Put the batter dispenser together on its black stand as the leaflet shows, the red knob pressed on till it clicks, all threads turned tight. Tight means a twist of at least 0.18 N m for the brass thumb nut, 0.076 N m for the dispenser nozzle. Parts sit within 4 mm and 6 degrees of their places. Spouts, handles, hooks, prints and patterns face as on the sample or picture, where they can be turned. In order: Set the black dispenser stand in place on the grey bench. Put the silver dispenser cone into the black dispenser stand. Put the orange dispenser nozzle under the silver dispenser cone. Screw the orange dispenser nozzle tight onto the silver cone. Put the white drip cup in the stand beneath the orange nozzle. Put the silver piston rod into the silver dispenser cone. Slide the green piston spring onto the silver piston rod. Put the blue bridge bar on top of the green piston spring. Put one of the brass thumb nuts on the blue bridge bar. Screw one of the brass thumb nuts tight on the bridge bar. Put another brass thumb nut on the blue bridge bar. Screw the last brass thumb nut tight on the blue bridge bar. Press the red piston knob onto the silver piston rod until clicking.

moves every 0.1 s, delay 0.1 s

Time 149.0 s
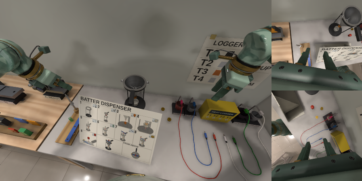C547 R582586322492600504543500590044e634550263 L423588337520590537587500451046e376564263 E500547

B499499432
B500499439
B500499448
B500499457
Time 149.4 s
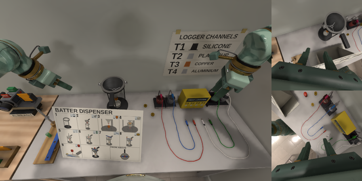C547 R582586322492600504543500590044e633550265 L423588337520590537587500451046e375564262 E500547

B500499467
B500499478
B500500489
hold
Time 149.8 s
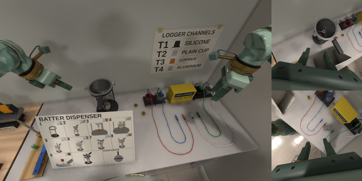C547 R582586322492600504543500590044e632550267 L423588337520590537587500451046e374564260 E500547

hold
hold
hold
L479507491495494500495
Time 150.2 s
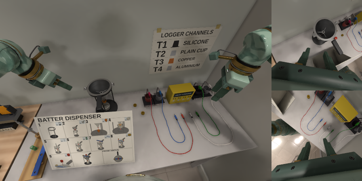C547 R582586322492600504543500590044e632550267 L423588337521590537587500451046e375564259 E500547

L458515483491488501490
L448518480489485501500
L449518480489485500500
L450518481489485500500
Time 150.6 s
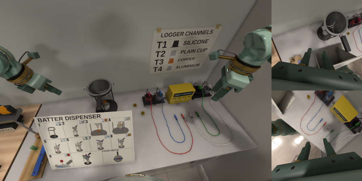C547 R582586322492600504543500590044e632550267 L406594330514595529594495468036e369556248 E500547

L450518481489485501500
L450518480489485502500
L450518480489485504500
L450518480490485504500
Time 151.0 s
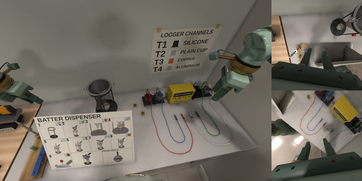C547 R582586322492600504543500590044e632550267 L384602322508598516599493491036e366549242 E500547

L451518480491485504500
L456518482491487504500
L464520485493489503500
L477524491496493502500
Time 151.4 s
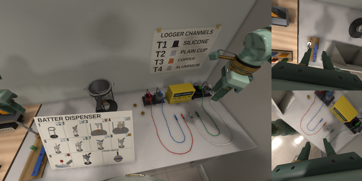C547 R582586322492600504543500590044e632550267 L364610313501600503599498512036e366548240 E500547

L490525496498497501500
L498517499499499501500
hold
hold
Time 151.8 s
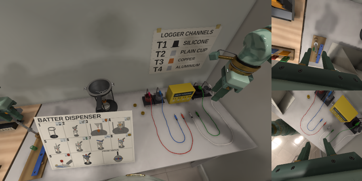C547 R582586322492600504543500590044e632550267 L359619312500600500598500517036e366551241 E500547

hold
hold
hold
L499510497
L498521494
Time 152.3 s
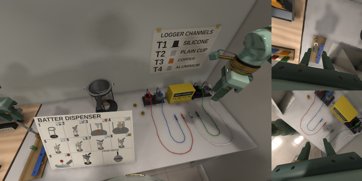C547 R582586322492600504543500590044e632550267 L359619312500600500598500517036e366551241 E500547

L499526495
L500525498
L500521499
L500515500
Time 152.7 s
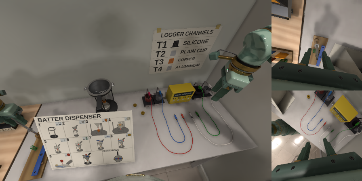C547 R582586322492600504543500590044e632550267 L359630310500600500599500517036e367556241 E500547

L500507500
hold
hold
L500499499500500500472
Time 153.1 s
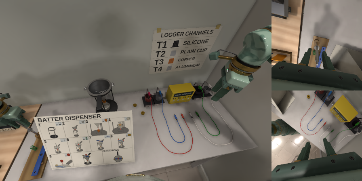C547 R582586322492600504543500590044e632550267 L359633310500600500599500517036e367557242 E500547

hold
hold
hold
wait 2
L500484500
